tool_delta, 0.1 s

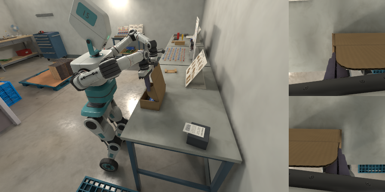R 3 516 837, 13 99 -2, -42 3 -91, 2. L 80 516 1086, 13 99 -5, -17 -3 -98, 2. Base. Camera 699, -4 57 82, 100 6 0

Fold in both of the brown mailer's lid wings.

R489502511501514497499 L489496511498513503498 B500500500
